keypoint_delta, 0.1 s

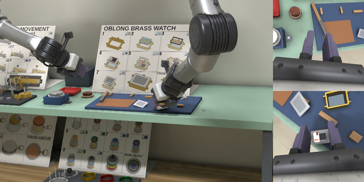R 61 441 1532, -33 63 71, 91 0 42, 38. L -226 338 1628, 46 58 68, 83 1 -56, 22. Base. Camera 1331, -1 25 97, 100 5 0

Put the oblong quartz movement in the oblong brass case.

R505476510503499502495499498 L500500500 B500500500
